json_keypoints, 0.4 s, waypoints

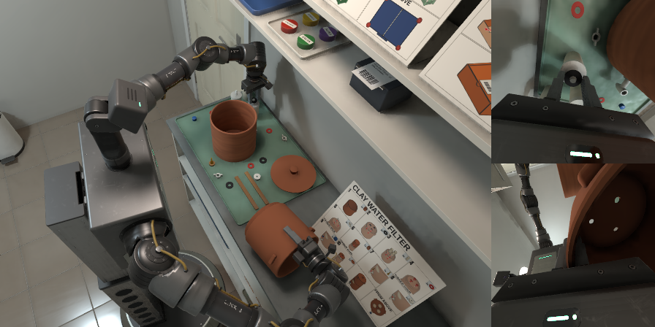R 486 -187 204, -29 95 -8, 2 -7 -100, 8. L 628 511 134, 0 0 -100, -97 -24 0, 32. Base. Camera 169 -623 1317, 20 55 -81, 94 -34 1
{"right": {"points": [521.4, -301.3, 212.9, 485.9, -185.9, 217.9, 486.6, -188.0, 189.5]}, "left": {"points": [628.0, 510.8, 254.1, 602.9, 504.4, 134.0, 653.6, 517.0, 134.1]}, "base": [0.0, 0.0, 0.000]}

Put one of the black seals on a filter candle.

{"right": {"points": [520.7, -301.3, 215.2, 485.1, -186.2, 216.2, 485.6, -187.7, 196.3]}, "left": {"points": [626.4, 511.3, 244.1, 603.0, 505.2, 124.0, 650.5, 517.0, 124.2]}}
